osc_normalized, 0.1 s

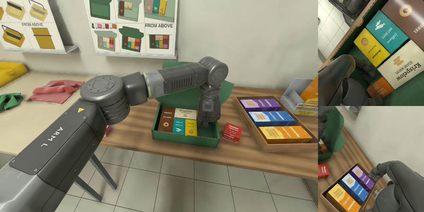R 492 -379 291, 7 3 -100, 91 41 8, 71, tips 15 4 125, 24 90 126, 7 90 126, -10 41 66, -22 39 59. L 582 -87 57, 59 -18 -78, 80 1 60, 44, tips 15 -17 124, 24 -76 125, 7 -77 125, -10 -41 63, -22 -40 57. Base. Head 11 34. Camera 161 14 475, 72 16 -68, 18 -98 -3

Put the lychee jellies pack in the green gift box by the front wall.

[0.000, 0.000, 0.000, 0.000, 0.000, 0.000, -0.48, 0.000, 0.000, 0.000, 0.000, 0.000, 0.000, 0.000, 0.000, 0.000, 0.000, 0.000, 0.000, 0.000, 0.000, 0.000, -0.002, 0.011, 0.085, 0.000, 0.000, 0.000, 0.07, 0.000, 0.000, 0.000, 0.000, -0.011, 0.000, 0.000, -0.006, 0.000, 0.001, 0.000, 0.006, 0.000, 0.000, 0.000, 0.000, 0.000, 0.000, 0.000, 0.000]
